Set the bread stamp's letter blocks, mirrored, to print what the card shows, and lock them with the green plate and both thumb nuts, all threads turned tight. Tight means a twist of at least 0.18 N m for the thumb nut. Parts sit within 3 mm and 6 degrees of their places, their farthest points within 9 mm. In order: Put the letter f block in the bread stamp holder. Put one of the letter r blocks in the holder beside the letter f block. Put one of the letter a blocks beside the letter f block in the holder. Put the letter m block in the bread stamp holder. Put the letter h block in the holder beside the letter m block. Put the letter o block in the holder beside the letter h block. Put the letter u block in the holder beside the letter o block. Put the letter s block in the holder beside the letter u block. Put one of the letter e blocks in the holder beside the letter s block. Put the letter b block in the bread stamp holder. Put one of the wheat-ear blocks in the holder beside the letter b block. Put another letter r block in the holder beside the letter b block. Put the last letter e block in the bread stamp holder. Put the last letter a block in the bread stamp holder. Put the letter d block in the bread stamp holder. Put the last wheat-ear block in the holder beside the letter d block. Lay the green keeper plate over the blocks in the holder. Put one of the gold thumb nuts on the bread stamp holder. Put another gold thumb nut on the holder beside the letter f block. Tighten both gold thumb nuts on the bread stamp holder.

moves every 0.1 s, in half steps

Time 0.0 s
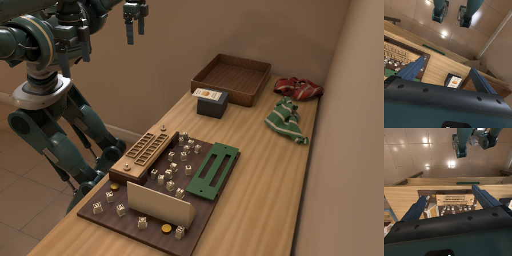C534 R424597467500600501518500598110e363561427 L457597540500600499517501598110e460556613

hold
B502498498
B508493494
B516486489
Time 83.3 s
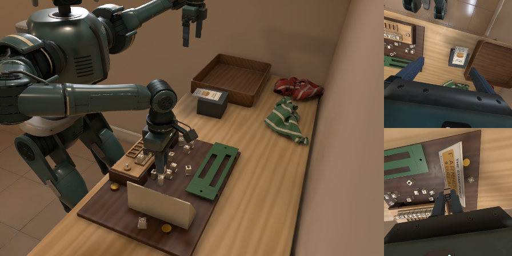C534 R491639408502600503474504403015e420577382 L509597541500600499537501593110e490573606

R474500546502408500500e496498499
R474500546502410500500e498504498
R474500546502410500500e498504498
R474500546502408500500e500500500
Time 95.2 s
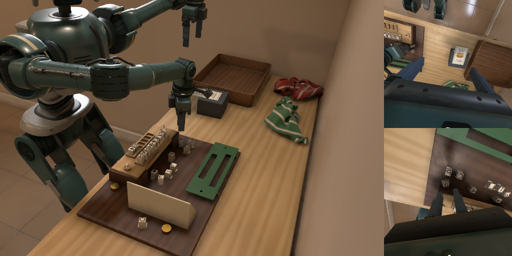C534 R504655480499600501509501400026e460583420 L509597541500600500537501593110e490573606

R520548513500516498500
R507542503
R500524500
hold
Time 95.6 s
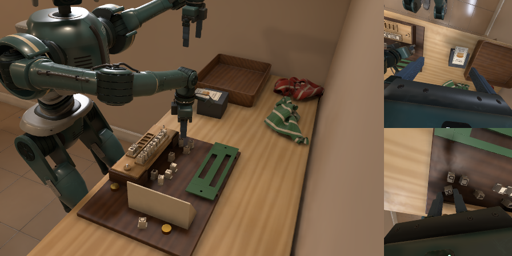C534 R505662481499600501504501400026e462588423 L509597541500600499537501593110e490573606

hold
hold
R500514500
R500528500
R500536500
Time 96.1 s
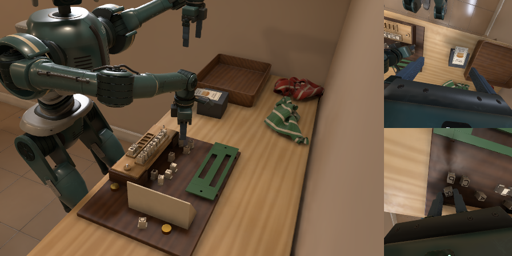C534 R505665480499600501504501400026e462590423 L509597541500600499537501593110e490573606

R502532500
R500524500
R500516500
hold
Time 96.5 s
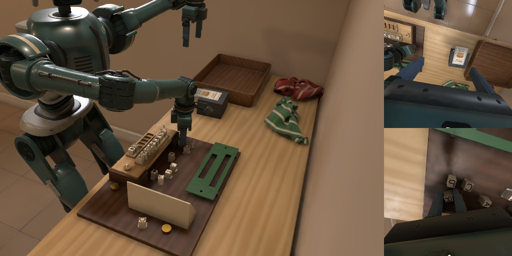C534 R505671480499600501504501400026e462593424 L509597541500600499537501593110e490573606

hold
R500500500500500500474
hold
hold
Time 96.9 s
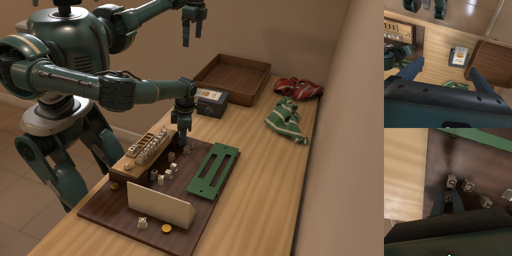C534 R505671480499600500504500400018e462593424 L509597541500600499537501593110e490573606

hold
hold
hold
R500482500
R500462500
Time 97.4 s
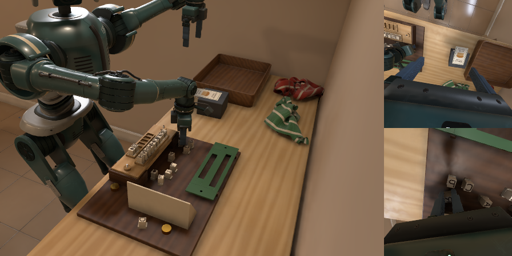C534 R505670480499600501504501400017e462592424 L509597541500600499537501593110e490573606

R502440500
R500426498500498500500
R489420492500490502500
R473428484500478502500
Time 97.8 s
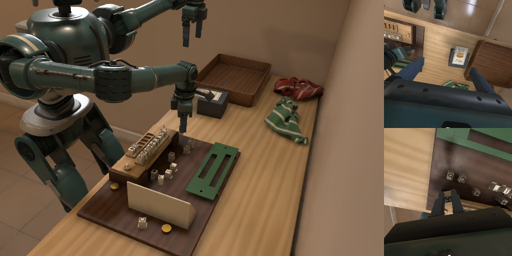C534 R504654480499600501507501400017e461584421 L509597541500600499537501593110e490573606

R451450471501458504500
R433474459501440504500
R422490451503432506500
R418498447501428506500e455492438
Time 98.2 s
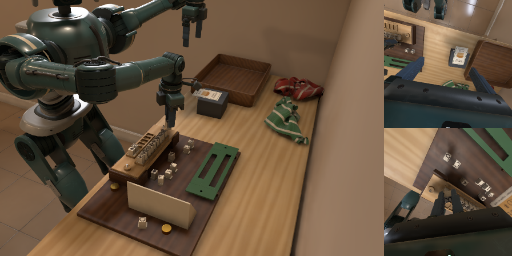C534 R491647472497600501546503411017e453580409 L509597541500600499537501593110e490573606

R418502447499426506500e451494438
R420502449499430506500
R429504454499438506500
R442504462499448504500
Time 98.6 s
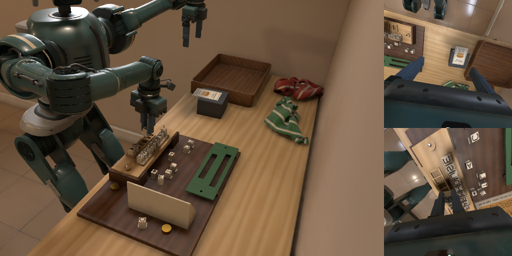C534 R474647461494600499584505446017e443580397 L509597541500600499537501593110e490573606

R466510477498468502500
R484512490498486502500
R496508499
R500502500
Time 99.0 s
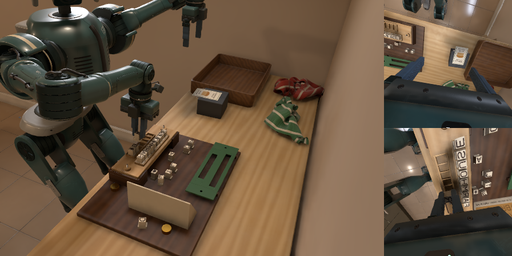C534 R469649457493600497591505460017e440581394 L509597541500600499537501593110e490573606

hold
hold
R500518500
R500534498
R498536498
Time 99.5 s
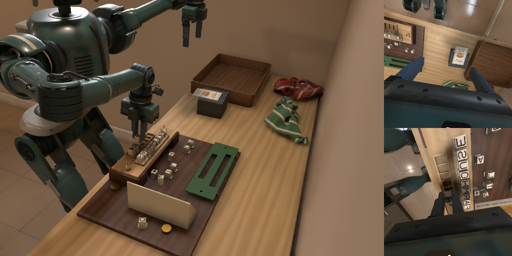C534 R469653457493600497591505459017e440583394 L509597541500600499537501593110e490573606

R500526500
R502514502
R505506503
R504506501501500496500
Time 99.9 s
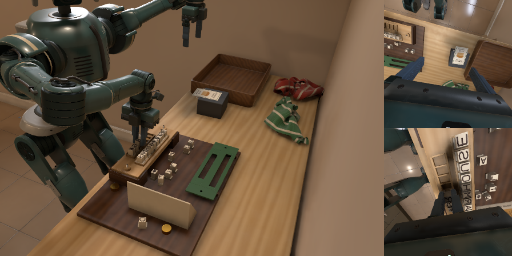C534 R469657457493600497591505459017e441585394 L509597541500600499537501593110e490573606

R502506500505500493500
R500508498507500491500
R500508498505500491500
hold
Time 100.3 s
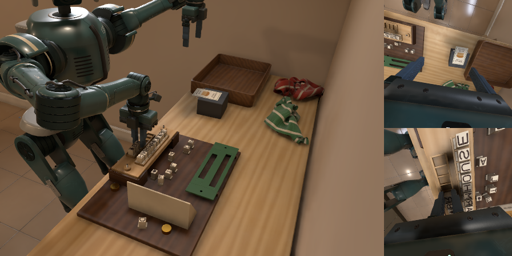C534 R469658457498600500591502459017e438587392 L509597541500600499537501593110e490573606

R500502500502500498500
hold
hold
R500500500500500500510
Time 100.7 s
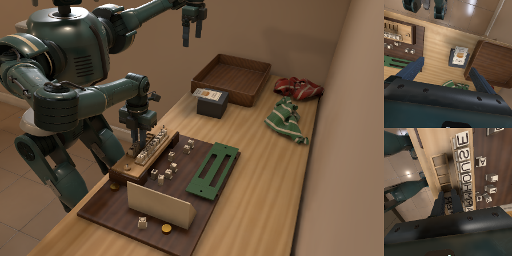C534 R469658457499600501591501459017e438587391 L509597541500600499537501593110e490573606

R500498500500500500509
R500482500
R500466498
R501458496500502500500
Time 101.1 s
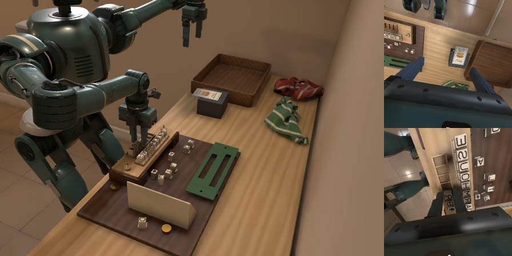C534 R469655457499600501591501459026e437585391 L509597541500600499537501593110e490573606

R507458493500510500500
R517474477500528500500e487480496
R530492459500548500500
R542500441500566500500
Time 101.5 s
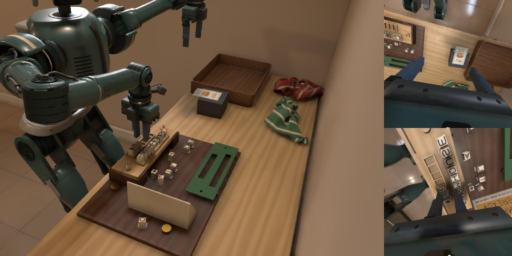C534 R473649452500600501581501442026e434582389 L509597541500600499537501593110e490573606

R547502433500578502500
R550512428500584502500
R551526430498582500500
R543550437498572500500e499518496
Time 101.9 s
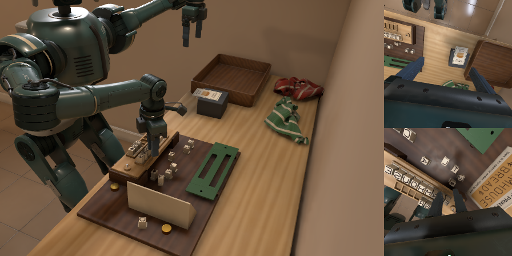C534 R482651439499600502540502408026e430584386 L509597541500600499537501593110e490573606

R535568450500558500500
R522562471500534498500
R510546486498514498500
R503522495
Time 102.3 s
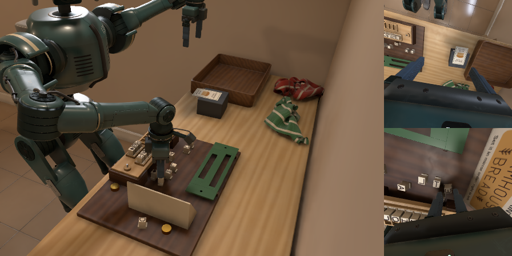C534 R489664429499600501504501400026e432589386 L509597541500600499537501593110e490572606

R500506500500500500500
hold
R500500500
R500504500
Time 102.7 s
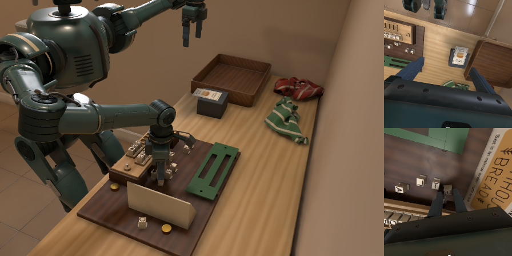C534 R489665429499600501504501400026e432590387 L509597541500600499537501593110e490572606

R500518500
R500530500
R498528500
R500516500
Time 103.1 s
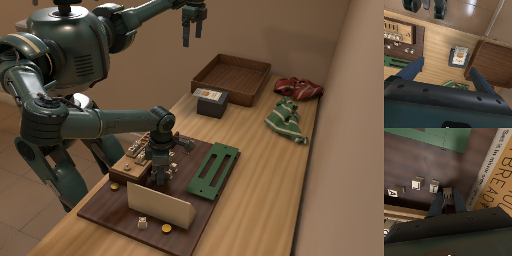C534 R489670429499600501504501400026e432592387 L509597541500600499537501593110e490572606

R500506502
R500502502
hold
R500500500500502500474
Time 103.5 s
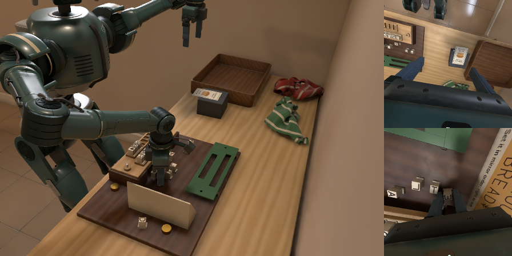C534 R489671429499600501504501400026e433593387 L509597541500600499537501593110e490572606

hold
R500500500500500500500
hold
hold
hold
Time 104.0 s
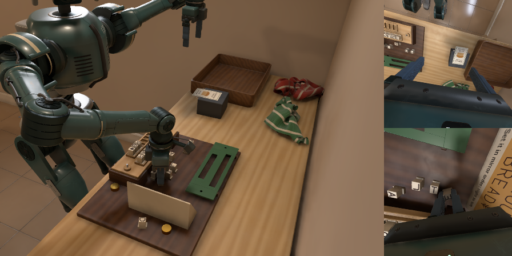C534 R489671429499600501503501400017e433593387 L509597541500600499537501593110e490572606

R500482500
R500462502500498500500
R494440511500488500500
R485426524500474502500
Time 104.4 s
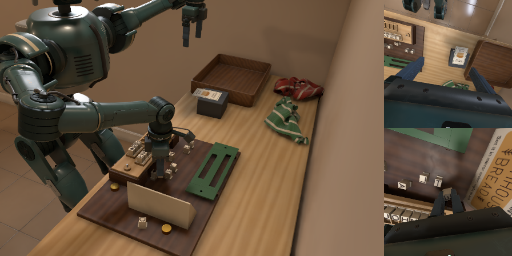C534 R488663430499600501507501400017e432589386 L509597541500600500537501593110e490572606

R472418546501452504500e501456506
R461420566501432506500e510456513
R455432577501422506500e519464519
R451448580501418506500
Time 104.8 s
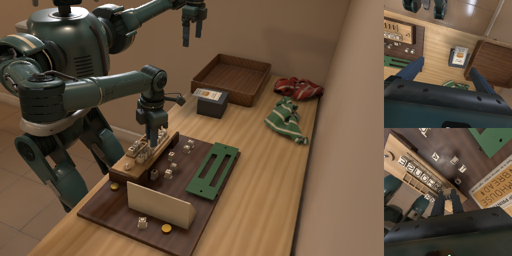C534 R479645446496600500558503419017e433581389 L509597541500600499537501593110e490573606

R452480576501420506500
R457510569499426506500
R469528551499444504500
R481534533500464502500
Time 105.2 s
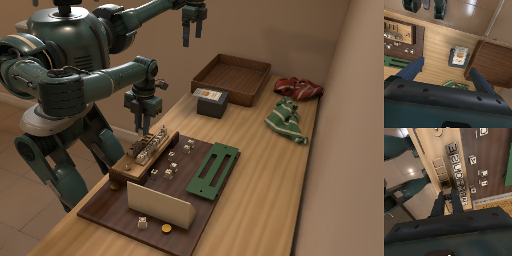C534 R471647459493600497589505456017e441580395 L509597541500600499537501593110e490573606

R490522516500484502500
hold
hold
hold
R500518500
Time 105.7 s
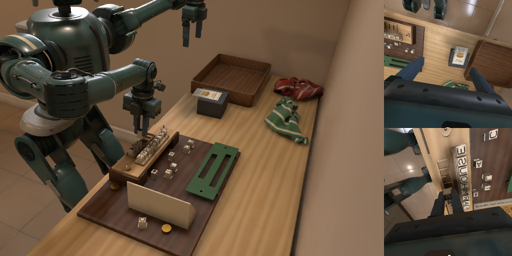C534 R470649460493600496591505460017e443582396 L509597541500600499537501593110e490573606

R500534500
R500534500
R500526500
R502514502
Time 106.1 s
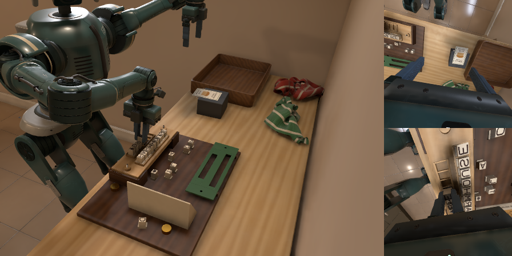C534 R470655460492600496591505459017e444586396 L509597541500600499537501593110e490573606

R505506503502500498500
R504504501
R502506500503500493500
R500508500507500491500e486500488
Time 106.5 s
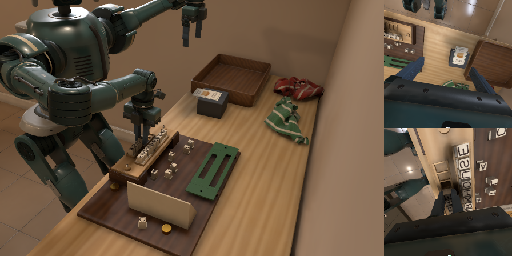C534 R471657460494600497591504459017e443586396 L509597541500600499537501593110e490573606

R500510498507500491500
hold
R500502500502500498500
hold
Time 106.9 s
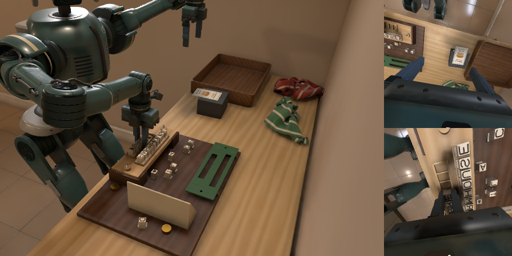C534 R471658460499600500591501459017e441587394 L509597541500600499537501593110e490573606

hold
R500500500500500500510
R500498500500500500509
R500484500
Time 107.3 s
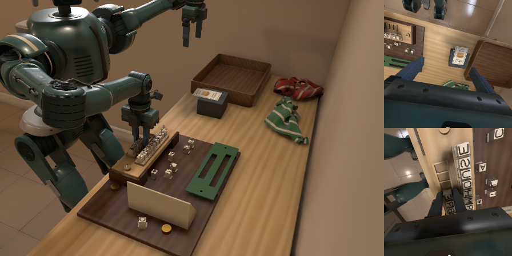C534 R471658460499600501591501459026e441587394 L509597541500600499537501593110e490573606

R502466500500502500500
R506456499500512500500
R516458500500526500500
R528474498500548500500
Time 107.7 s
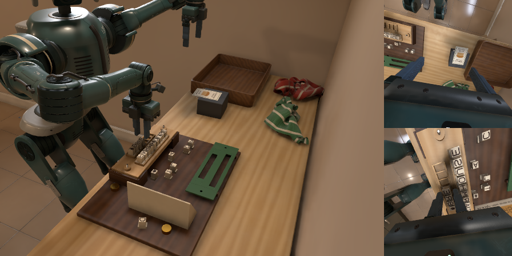C534 R472650460499600501587501451026e440583394 L509597541500600499537501593110e490573606

R538490497500568500500
R542500496500578500500e514494514
R544502498500580500500e517490518
R548500497500582500500
